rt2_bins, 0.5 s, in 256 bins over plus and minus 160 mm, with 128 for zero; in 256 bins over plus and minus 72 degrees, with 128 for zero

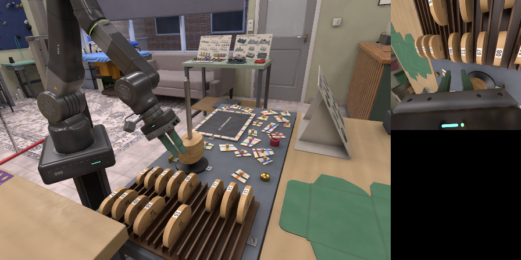R 466 295 126, 37 38 -84, -70 -49 -53, 24. Base. Camera 998 93 464, -81 40 -43, 46 89 -5

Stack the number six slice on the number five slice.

0 165 127 114 96 160 124 199 128 128 128
